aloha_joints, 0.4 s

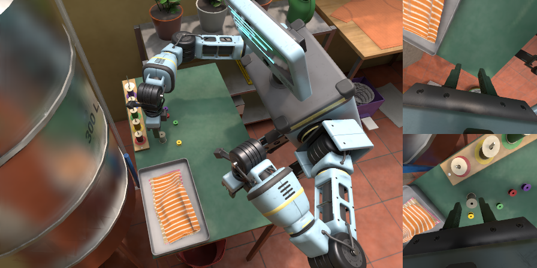R joints 128 19 -85 80 -88 97 -104, 581 -80 80, 1 -1 -100, -25 -97 1, 41. L joints 140 63 -79 129 112 -105 0, 380 272 164, 0 0 -100, -93 -36 0, 40. Torso joints 294. Base. Camera 588 579 983, -15 -54 -82, -96 27 0
[2.447, 1.105, -1.375, 2.247, 1.960, -1.834, 0.006, 0.37, 2.231, 0.327, -1.484, 1.391, -1.541, 1.693, -1.823, 0.37, 0.294, 0.000, 0.000, 0.000]

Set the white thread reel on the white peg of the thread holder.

[2.448, 1.105, -1.375, 2.247, 1.960, -1.834, 0.007, 0.37, 2.165, 0.355, -1.508, 1.474, -1.580, 1.636, -1.780, 0.37, 0.294, 0.000, 0.000, 0.000]
